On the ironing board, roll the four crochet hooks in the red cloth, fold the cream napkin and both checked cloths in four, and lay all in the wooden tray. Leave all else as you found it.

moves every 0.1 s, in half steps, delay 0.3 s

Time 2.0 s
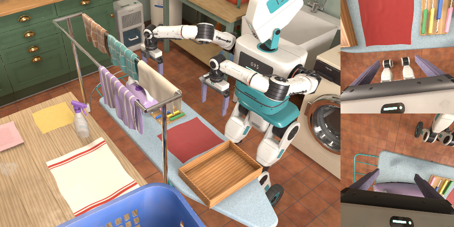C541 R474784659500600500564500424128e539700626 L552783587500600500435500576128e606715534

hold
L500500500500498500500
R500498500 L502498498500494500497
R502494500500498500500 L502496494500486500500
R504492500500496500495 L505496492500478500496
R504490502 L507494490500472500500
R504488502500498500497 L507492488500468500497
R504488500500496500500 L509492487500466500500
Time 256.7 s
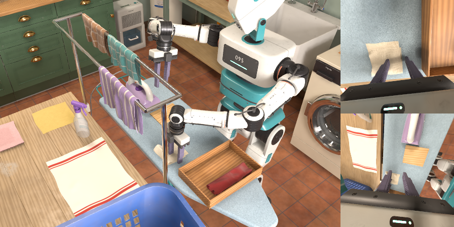C541 R487745582491597477580521557039e480712664 L504804522497600502559503420056e579732509

L498502504502500500496
L496504504
L496506504500500502493
L496506506500500502500
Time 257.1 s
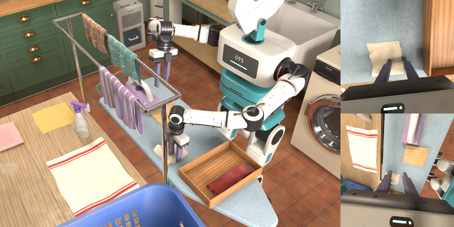C541 R487745582491597477580521557039e480712664 L503804523497600503559504420038e579733510

R500500500 L498506506502500500497
L497506508
L497506508502500500494
L495506508
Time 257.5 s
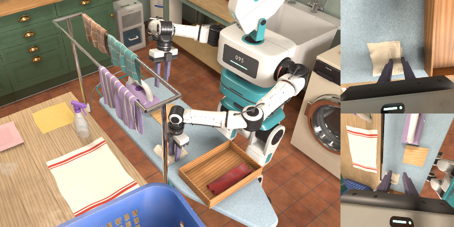C541 R487745582491597477580521557039e480712664 L502805523497600503559505420028e579733510

L498506506502500500496
L495506508
hold
L495506508
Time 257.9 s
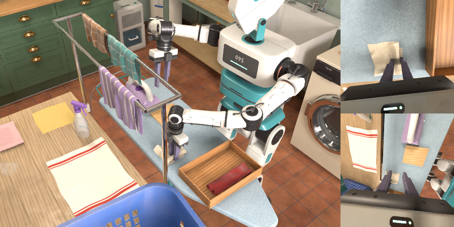C541 R487745582491597477580521557039e480712664 L502804524497600504559505420019e578733511

hold
L498506506
hold
hold
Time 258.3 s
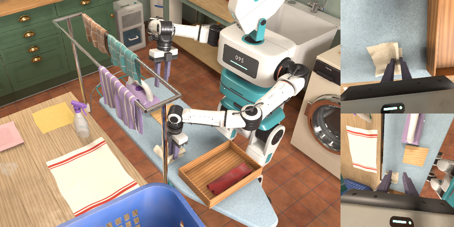C541 R487745582491597477580521557039e480712664 L501804525497600504559505420019e578733512

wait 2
L498506504502500500512
L498504504
L500498504
L502492498500500500504
L500478498500498500500
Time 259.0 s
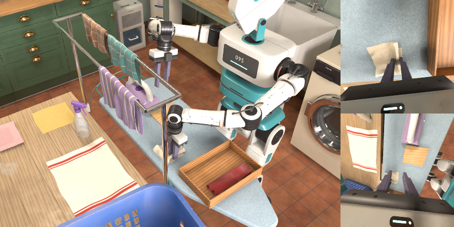C541 R487745582491597477580521557039e480712664 L501804525497600505559506420021e577733512

L498468500502494500500
L496468502504482500500
L494472500506470500504
L490476499506464500500
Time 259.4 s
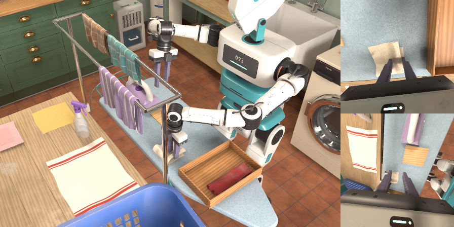C541 R487745582491597477580521557039e480712664 L501801526497600505560506420034e577732512

L488480499506464500500
L488486501508464501500
L488492501508464499503
L490498501506464498500
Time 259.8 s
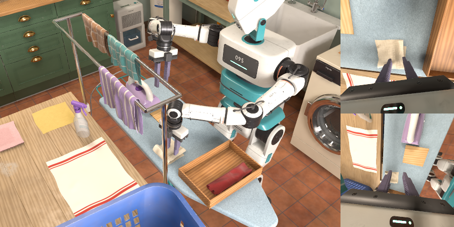C541 R487745582491597477580521557039e480712664 L499795526495600508577509437038e577729511

L490500501506466496500
L490500501508466497500
L490498503508464497500
L490500503508464497500
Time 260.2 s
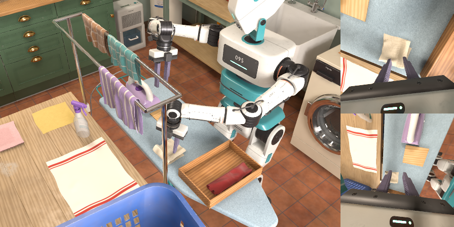C541 R487745582491597477580521557039e480712664 L497794526493599512591511461041e577729512

L490500503508466497503
L490500501508466497500
L488500501508466497505
L488500503508466497500
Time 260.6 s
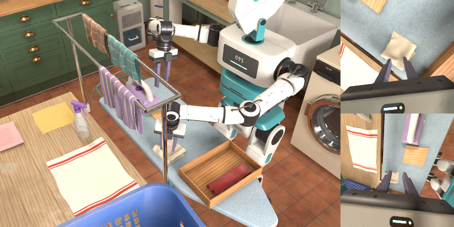C541 R487745582491597477580521557039e480712664 L494794526492598517599510488041e575729514

L488498503508464497506
L490498501508464497500
L490500501508466497500
L488502501508466497500
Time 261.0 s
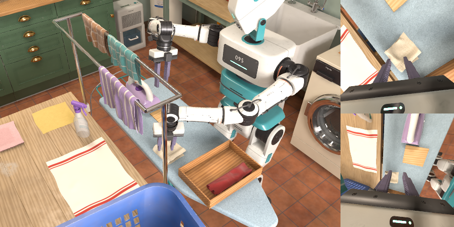C541 R487745582491597477580521557039e480712664 L492793527489597520599507515047e574730515

L488502503508466497500
L488512503510470495500
L490524503510474495500
L494524504508482497500
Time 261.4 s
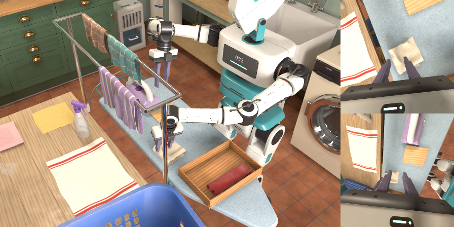C541 R487745582491597477580521557039e480712664 L489793527486596523591503542047e574730516

L496516502504490498500
L498508500
hold
hold
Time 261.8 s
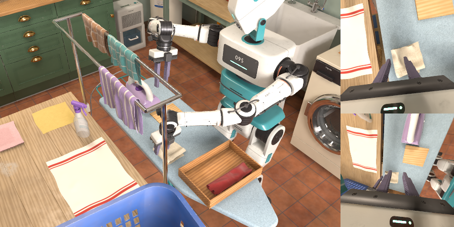C541 R487745582491597477580521557039e480712664 L487798528485595528582496557047e572732518

L500506498
L502514498
L502518500
L500516498
L498514500
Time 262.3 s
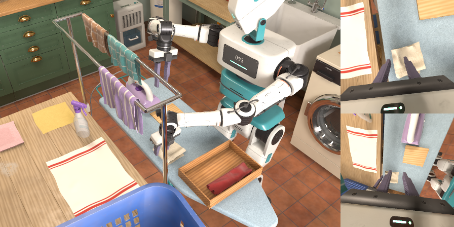C541 R487745582491597477580521557039e480712664 L487799528485595527582496558047e572733519

L500510500
L500506500
L500504500
hold
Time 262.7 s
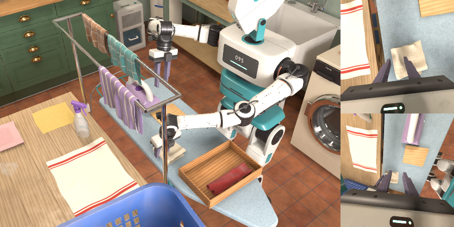C541 R487745582491597477580521557039e480712664 L487802527485595527582496558047e572734519

L500502500500498500494
hold
hold
hold
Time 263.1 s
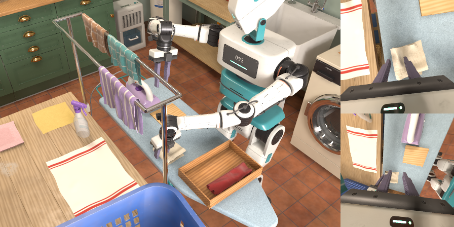C541 R487745582491597477580521557039e480712664 L487803528485595527582496557047e572735520

hold
hold
L502500500500500500494
hold
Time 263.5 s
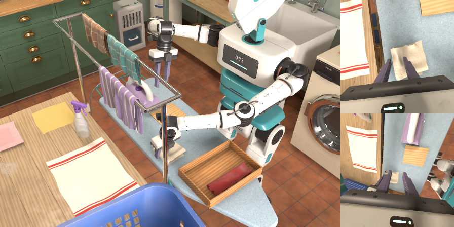C541 R487745582491597477580521557039e480712664 L487804528485595527581496558044e572735519

L502500502500500500494
hold
L502500502500500500494
L504500502
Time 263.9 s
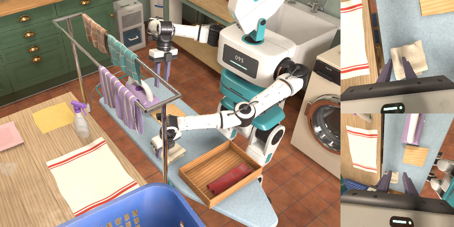C541 R487745582491597477580521557039e480712664 L488804528485595527581496558035e572735519

L504500502500502500494
hold
L502500502500500500494
hold
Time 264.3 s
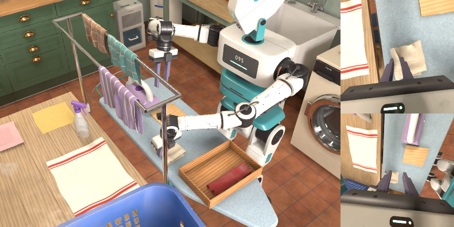C541 R487745582491597477580521557039e480712664 L488803528485595527581496558023e573735518

L502500500500500500495
hold
L502500502
hold
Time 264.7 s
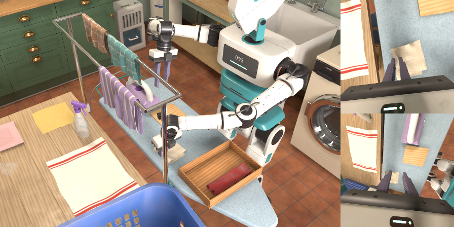C541 R487745582491597477580521557039e480712664 L489803528485595527582497558014e574736517

L502500502500500500496
L500500500500500500504
hold
L500500500500500500504
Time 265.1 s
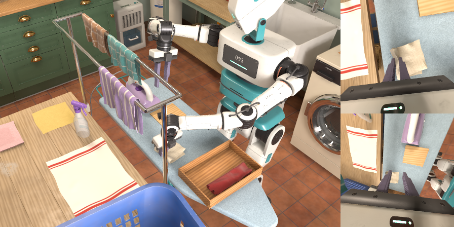C541 R487745582491597477580521557039e480712664 L489803529485595527582497558013e574736517

hold
hold
hold
hold
L500496500
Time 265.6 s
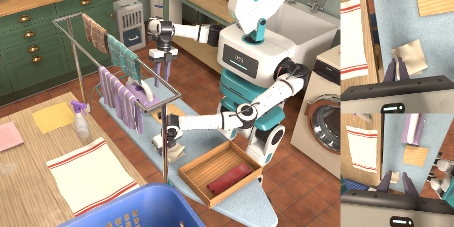C541 R487745582491597477580521557039e480712664 L489803529485595527582497558011e574736517

L500492502
L502484502
L506476502500498500500
L508470503498498502500
L510468505496500502500
L510468507494500502500
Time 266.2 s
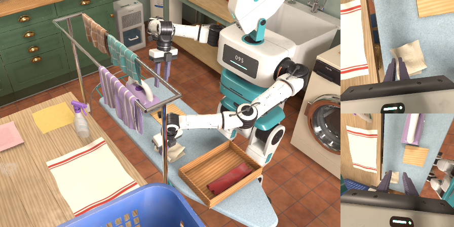C541 R487745582491597477580521557039e480712664 L489802529485595527582497558011e574735516

L512468507494500504500
L514472507496500504500
L512478507496500502500
L508484507
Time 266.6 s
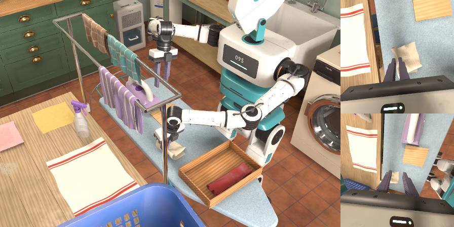C541 R487745582491597477580521557039e480712664 L491794530483596524581500558011e578733512

L506490504
L504496500500500500500
hold
L500500500
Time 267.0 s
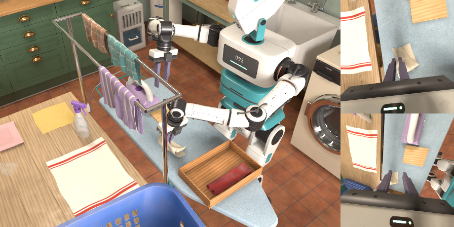C541 R487745582491597477580521557039e480712664 L493789532481596521581503558011e580731508

hold
L500500502
L502496502
L506488504
L513478509500500498500
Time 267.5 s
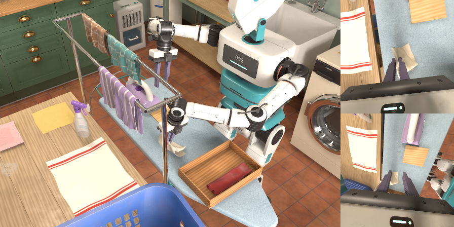C541 R487745582491597477580521557039e480712664 L494789532481596521581503558011e581730508

L519470513
L523462516502500498500
L527456516502502496500
L527454514502502496500
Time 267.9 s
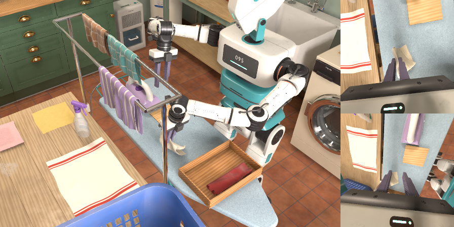C541 R487745582491597477580521557039e480712664 L496786533482596521581503558011e582729507

L527454512502500496500
L528450508502500496500
L530450506502500496500
L532454500502500496500
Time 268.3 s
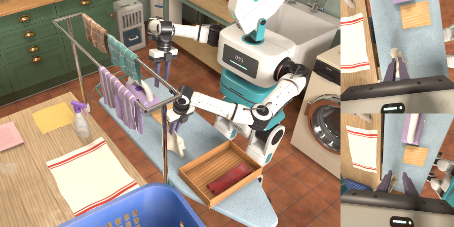C541 R487745582491597477580521557039e480712664 L502776537484596522582501558011e584726504

L534460494
L535468490502500498500
L535478486
L539484481502500498500
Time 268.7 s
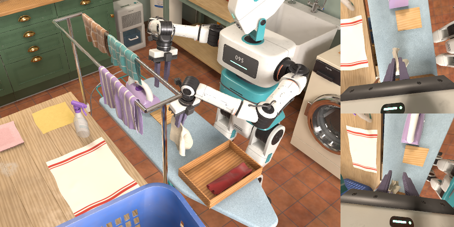C541 R487745582491597477580521557039e480712664 L509765537486596523581498558011e587721501

L544486475
L546490467500500498500
L547492465
L547494465
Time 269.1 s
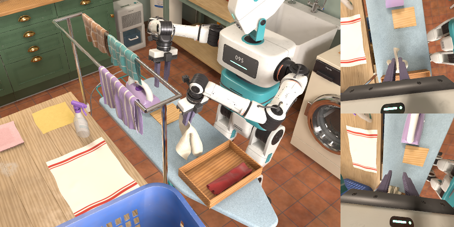C541 R487745582491597477580521557039e480712664 L517760534486596524581497558011e593719497

L547496463502500498500
L545498463502500496500
L543498465
L540498467500500498500
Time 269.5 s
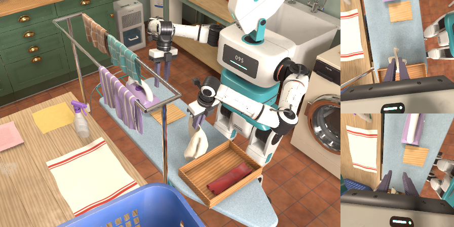C541 R487745582491597477580521557039e480712664 L528758526487596524581496558011e603720492

L540500467
L541502465502500496500
L541502463e543492489
L536504466e541488491
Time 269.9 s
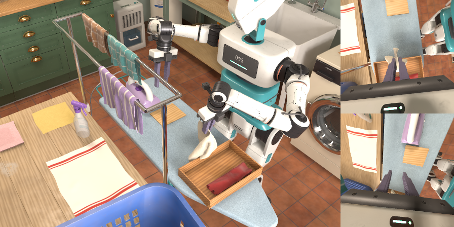C541 R487745582491597477580521557039e480712664 L536758519488596525581495558011e612720488

L530502472500500498500
L521502481
L513502487
hold
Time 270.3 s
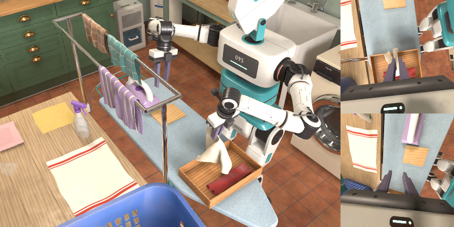C541 R487745582491597477580521557039e480712664 L546758511490596527581493558011e622720486

hold
hold
hold
hold
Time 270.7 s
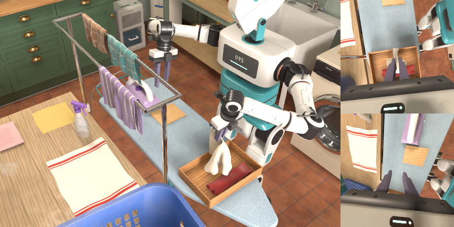C541 R487745582491597477580521557039e480712664 L548759508491596527581492558011e625720485

hold
hold
hold
hold
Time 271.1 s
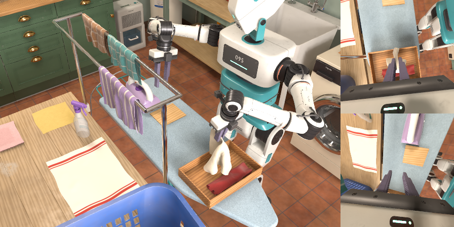C541 R487745582491597477580521557039e480712664 L548759508491596527581492558011e625720485

hold
hold
hold
L506502504
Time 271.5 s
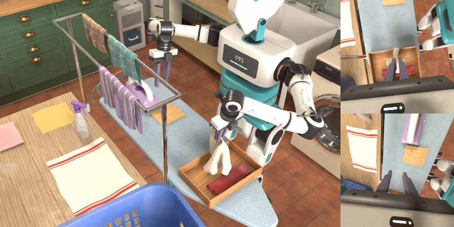C541 R487745582491597477580521557039e480712664 L548759508491596527581492558011e625720485

L513504511
L523506520502500500500
L530512528504500500500
L534518530
L532522530504500500500
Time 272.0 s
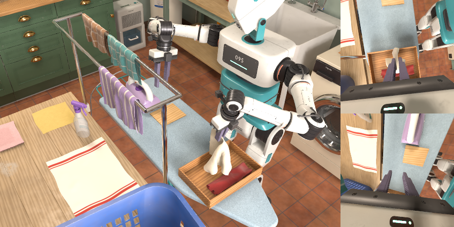C541 R487745582491597477580521557039e480712664 L549759510491596527581492558011e626720485

L524524524
L519526517504500498500
L509530509504500498500
L502534502504500498500
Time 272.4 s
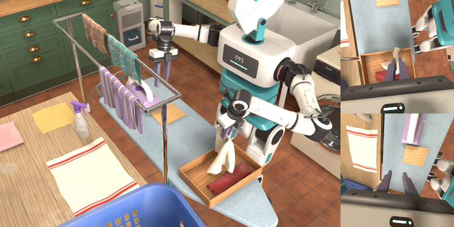C541 R487745582491597477580521557039e480712664 L555762515490595528581491558011e633722485

L494538496
L489542489502500496500
L485540485
L481536485502500498500
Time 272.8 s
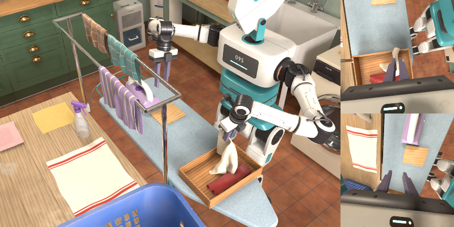C541 R487745582491597477580521557039e480712664 L559769518491594531581489558011e636725485

L477530482502500498500
L473528478500500498500
L472524476500498498500
L470522474500498498500
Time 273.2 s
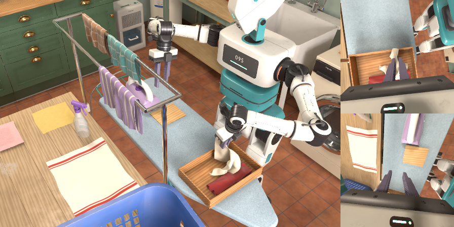C541 R487745582491597477580521557039e480712664 L556778515493594533581486557011e634729485

L468520474500500498500
L468518476
L466514474498500502500
L464510473
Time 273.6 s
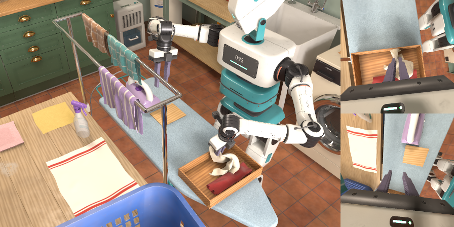C541 R487745582491597477580521557039e480712664 L549784510495594535580483557011e627731486

L464510473498500504500
L464510473
L466512474498498504500
L466514474496498504500
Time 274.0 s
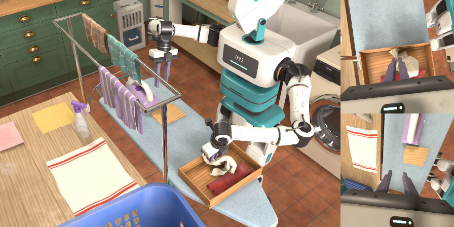C541 R487745582491597477580521557039e480712664 L542787504495594534580483557011e619732487

L466516474496500504500
L466518476496500506500
L469520478496500506500
L477518480496500504500
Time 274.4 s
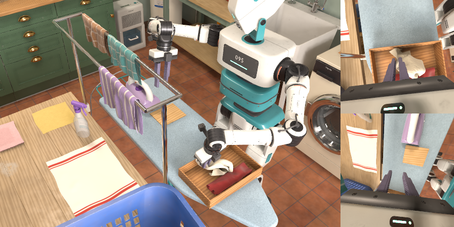C541 R487745582491597477580521557039e480712664 L534790498493594533581486558011e613732489

L483512487498500504500
L489508491
hold
hold
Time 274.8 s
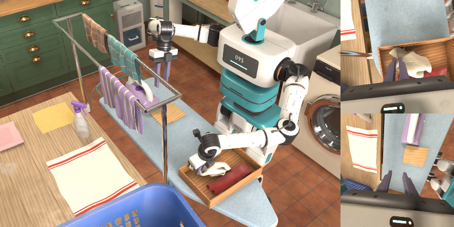C541 R487745582491597477580521557039e480712664 L528794494490595531581490557011e607733491

hold
hold
L504492502
R500500500498500498500 L510484507
R502500500496500498500 L515472511498500502500
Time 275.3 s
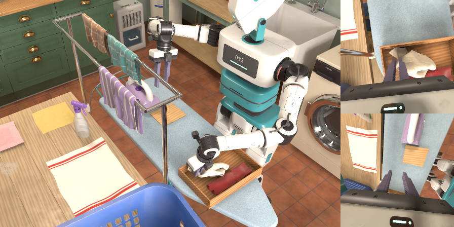C541 R487745582491597477580521557039e480712664 L526795492489595530581491557011e606733492

R502502502496498498500 L523460514498498504500
R502502502496498498500 L529448518498500504500
R502502500494498496500 L531440522498500502500
R502504500494498496500 L529436522500500502500
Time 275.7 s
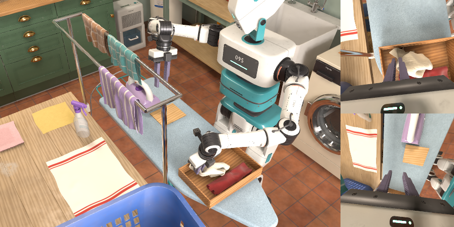C541 R487745582492597476580521556039e480712665 L528792494488595529581492558011e609732490

R500504502494498496503 L527438522500500502500
R502504502494498496500 L525436522498500504500
R502506502492498495500 L525434522498500506500
R502506502492498493500 L523432522500500506500
